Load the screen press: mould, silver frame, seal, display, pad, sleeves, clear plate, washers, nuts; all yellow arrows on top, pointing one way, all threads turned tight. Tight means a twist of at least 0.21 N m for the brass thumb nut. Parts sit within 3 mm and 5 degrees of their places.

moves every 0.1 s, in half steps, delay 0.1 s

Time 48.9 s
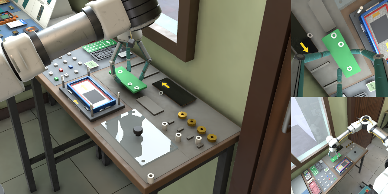C536 R485684544500600500408500540070t500461699i540523700m465518699e492580458

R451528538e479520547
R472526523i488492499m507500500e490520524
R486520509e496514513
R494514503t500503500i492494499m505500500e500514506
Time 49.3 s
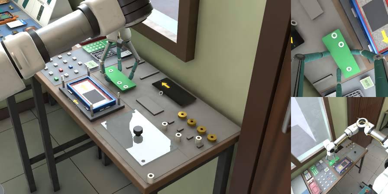C536 R479688549500600500408500540070t500461699i540523700m465518699e489583463

R497508500t500501500i497498500m502500500
Rt500500501i500500499m499500500
Rt500499500i501501500m498501500
Rt500498500i501501500m498501500
Rt500497500i502501500m498502500
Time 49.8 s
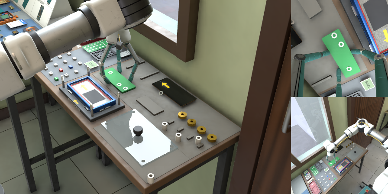C536 R479689549500600500408500540074t500459699i542524699m463518699e489584464

Rt500492500i505503500m494504500
Rt500488500i510506500m491507500
Ri510506500m491507500
Ri509505500
hold
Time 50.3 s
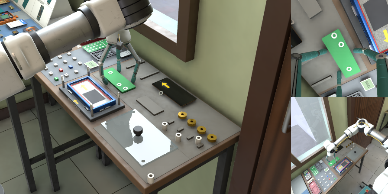C536 R479689549500600500408500540096t500447699i550529699m454526699e489584464

Rt500499500
hold
Ri500500501
Ri499500500
Ri499499500
Ri498499500
hold
Ri497498500
R497496500i497498500
R497488500i496498500
R497476500
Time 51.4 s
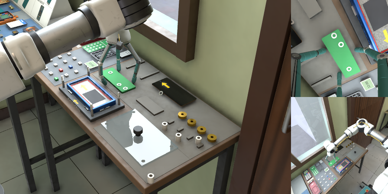C536 R479689549500600500408500540098t500446699i551529699m453526699e489583464

R497456500
R497442500i498499500
R497450500
R496468501t500503500i498499500m503499500
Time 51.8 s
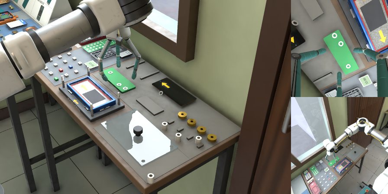C536 R479683549500600500408500540096t500446699i548528699m453526699e489580462

R494488503500498500500t500509500i494496500m508496500
R493500507t500512498i490494500m511494497
R489508509t500512490i490494497m511494490
R487512510500498500500t500512478i490494485m510494478e492506517
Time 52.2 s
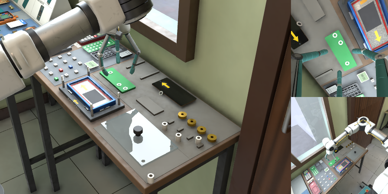C536 R478681550500600500408500539076t500457698i540523699m463521697e489580462

R487514510t500512472i489494474m510494472e493510516
R487514510500496500500t500511480i490494473m509495480e493510516
R486514509t500510490i491495483m508495490
R484514510t500509498i492495494m508496498
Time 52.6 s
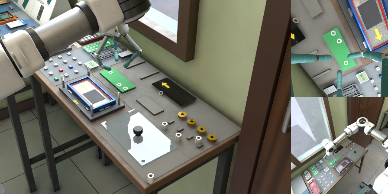C536 R477683551500600500408500538043t500473669i525514671m476514669e488581465

R486514511499498499500m505497500
R486514511t500505500i495497500m504498500
R487514510500498500500t500501500i499500500m501500500
R486516509500496500500t500503498i496498498m504498498
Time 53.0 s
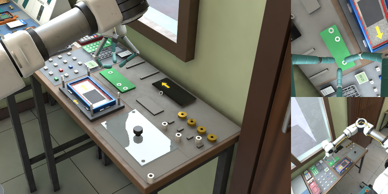C536 R475686553500600500407500537026t500481668i518510668m483510668e487583467

R486514509t500501500i498499500m502499500
R486514511t500502499i497498499m502498499
R486514511500498500500t500504499i496498498m504498498
R487514510t500500501i500500501m499500500
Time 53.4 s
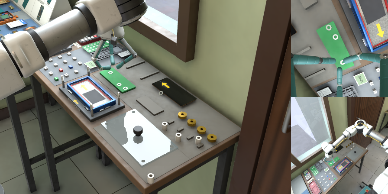C536 R473688554500600500406500535021t500483667i515509667m486508667e486585469

R487514510500498500500i501500501
R486514509501496499500
R486514509t500499500
R487512507m500500501
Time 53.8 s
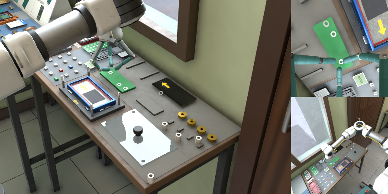C536 R471691556500600500406500534021t500483668i515508667m485508667e485586471

R492508506
hold
hold
R496500501
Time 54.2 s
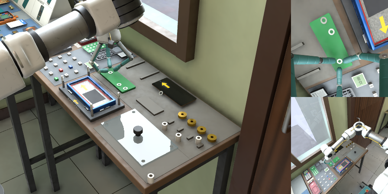C536 R470692557500600500406500533022t500482668i515508667m485509668e485587471

hold
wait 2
R499506501
R499514501
R499516501
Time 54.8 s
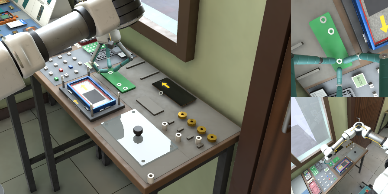C536 R470693557500600500406500533022t500482668i515508667m485508668e485588472

R497514500
hold
hold
hold
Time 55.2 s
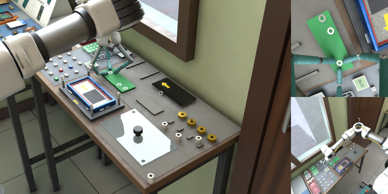C536 R470695557500600500406500533022t500483667i515508667m485508668e485589472

Rt500505500i496498500m505498500
hold
Rt500505500i496498500m505497500
Rt500504501i496498500m504497500
Rt500504501i496498500m504497500
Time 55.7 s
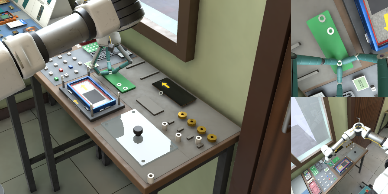C536 R470695557500600500406500533010t500489667i510506667m491505668e485589472

Rt500504501i499500500m501500500
Rt500501499i498499498m503499498
Rt500502497i495497496m506497496
Rt500502498i493496496m507496496
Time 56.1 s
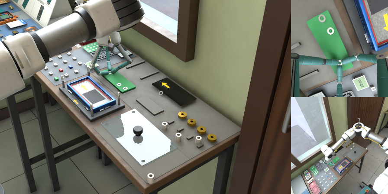C536 R470695557500600500406500533009t500490667i510506668m491506668e485589472

Ri494496497m506496497
hold
Rt500504498m505496497
hold
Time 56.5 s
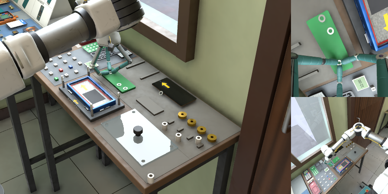C536 R470695557500600500406500533009t500490667i510506668m491506668e485589472

hold
R499492501499498501500e496496504
R501484501499494501500
R510472504500480500500
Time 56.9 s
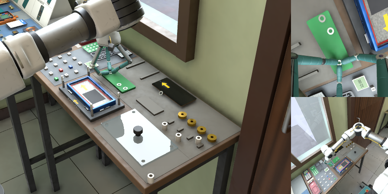C536 R470695557500600500405500532009t500490667i510506668m491505668e484588472

R518468507500464500500
R533478510500442500500
R544494513500424500500e504524501
R554506514500410500500
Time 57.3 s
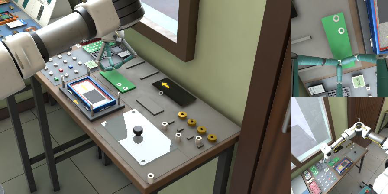C536 R475691558499600500400499506009t500490667i510506668m491505668e485589471

R557510514501406499500
R551512514501412499500
R542514511500426497500e499532507
R527516507500448497500e496524510
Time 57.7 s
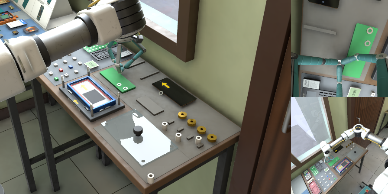C536 R483693561499600500409499459009t500490667i510506668m491505668e486595472

R514518506500468497500
R506516503
R501514501500494500500t500503499i496498498m504498498
Rt500501499i499499499m502499499
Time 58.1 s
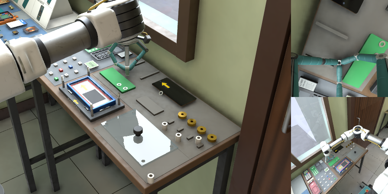C536 R486696561500600500415500447009t500490667i510506668m491505668e485597472

R497504500t500499500i501500500m499500500
Rt500498500i501501500m499501500
Rt500498500i502501500m498501500
Rt500494500i505503500m494504500
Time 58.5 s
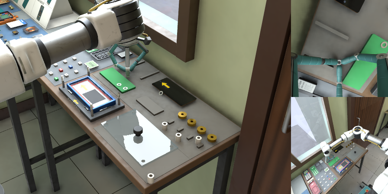C536 R486697561500600500416500446012t500488667i511506668m490506668e485598473

Rm495503500
hold
hold
hold
R497486497
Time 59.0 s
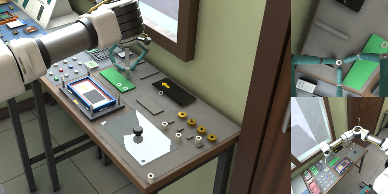C536 R486697561500600500415500447022t500483667i515509668m485509668e485598473

R496476493
R491464477
R484464456500502500500
R479474428e537462440
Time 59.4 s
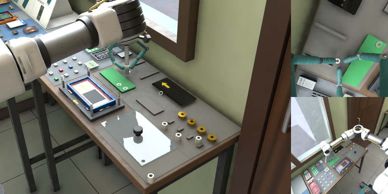C536 R485693558500600500415500447022t500483667i515509668m485509668e488594469

R471488407500504500500e542462426
R469500398e541468425
R470504405
R477504429499502501500
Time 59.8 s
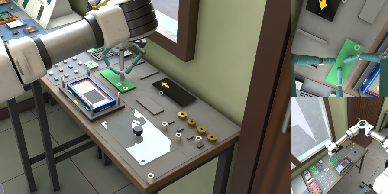C536 R481692543500600501414501448022t500483667i515509668m485509668e494588457

R483502455
hold
hold
R497498497
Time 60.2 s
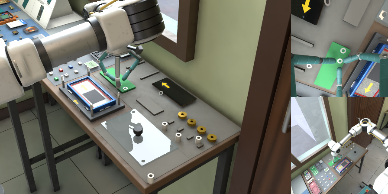C536 R479692538500600500414500449022t500483667i515509668m485509668e496587453

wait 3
R499508501
R499516501
R496518501
R496514501
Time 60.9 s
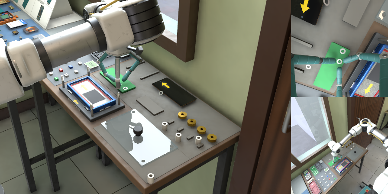C536 R479694538500600500414500449022t500483667i515509668m485509668e496589453

hold
R497502500
hold
Rt500504501i495498500m505497500
hold
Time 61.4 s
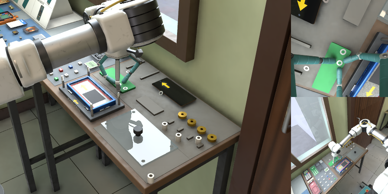C536 R479695538500600500414500449022t500483667i515509668m485509668e496589453

Rt500504501i495497500
Rt500505501i496497500m505497500
Rt500505500i496497500m505497500
Rt500505500i499500500m501499500
